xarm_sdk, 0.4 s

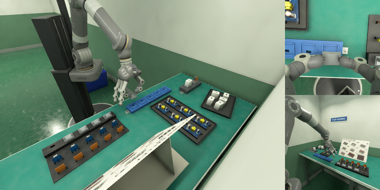R 473 -394 117, 16 -20 -97, -77 -64 1, 28, tips 0 -28 158, 30 101 173, 0 23 160, -30 101 173. Base. Camera 530 -987 564, 0 80 -61, 100 0 0
arm.set_servo_cartesian([472.6, -393.6, 117.1, 179.7, -14.9, -50.0])
arm.set_gripper_position(157)
arm.move_thumb(0.0, -28.2, 158.0)
arm.move_index(30.3, 100.6, 173.4)
arm.move_middle(0.0, 23.2, 160.4)
arm.move_ring(-30.3, 100.6, 173.4)
base.move(0.0, 0.0, 0.0)

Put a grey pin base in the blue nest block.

arm.set_servo_cartesian([477.1, -389.1, 98.0, 179.9, -15.0, -50.0])
arm.set_gripper_position(75)
arm.move_thumb(0.0, -25.5, 156.9)
arm.move_index(30.3, 100.7, 173.3)
arm.move_middle(0.0, 18.3, 158.6)
arm.move_ring(-30.3, 100.7, 173.3)
